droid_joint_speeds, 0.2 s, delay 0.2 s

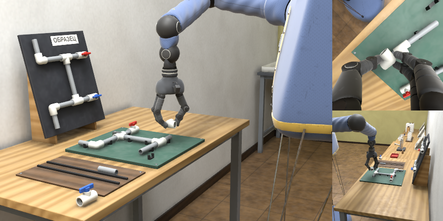R joints 104 45 -115 131 -73 -2 141, 565 -218 95, 0 -1 -100, 84 54 -1, 27, tips 0 -25 176, 15 24 178, -15 24 178. Torso joints 759. Base. Camera 129 1412 514, 26 -94 -22, -96 -26 -1

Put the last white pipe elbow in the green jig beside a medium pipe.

[-0.11, -0.50, 0.09, -0.30, 0.05, 0.01, 0.27, 0.92, 0.000, 0.000, 0.000, 0.000, 0.000, 0.000, 0.000, 0.000, 0.000, 0.005, 0.000, 0.000, 0.00]
